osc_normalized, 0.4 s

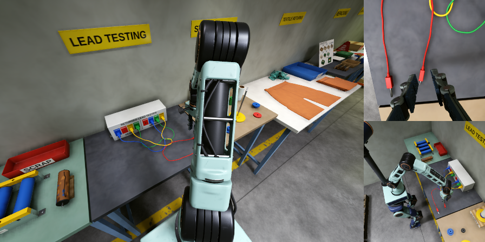R 428 -272 97, 1 1 -100, 99 14 1, 29. Base. Camera -11 90 682, 62 -40 -68, -54 -84 0

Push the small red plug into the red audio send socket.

[-0.111, -0.161, -0.150, -0.005, 0.005, -0.234, 0.58, 0.000, 0.000, 0.000]
